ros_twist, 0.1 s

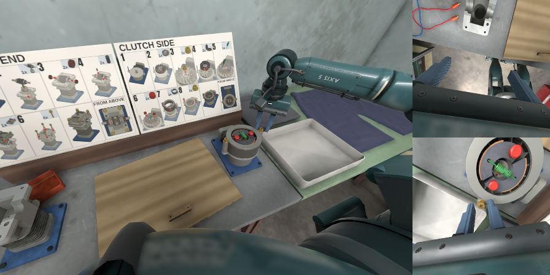R 426 -369 948, -1 0 -100, 74 68 -1, 24. L 299 330 1127, 0 0 -100, 0 -100 0, 110. Base. Camera 105 -31 1311, 66 -27 -70, -37 -93 0

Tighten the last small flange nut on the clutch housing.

right_twist: {linear: {x: -0.045, y: 0.003, z: 0.160}, angular: {x: 0.00, y: 0.00, z: 0.00}}
right_gripper: {position: 0.024}
left_twist: {linear: {x: 0.000, y: 0.000, z: 0.000}, angular: {x: 0.00, y: 0.00, z: 0.00}}
left_gripper: {position: 0.110}
cmd_vel: {linear: {x: 0.000, y: 0.000}, angular: {z: 0.00}}
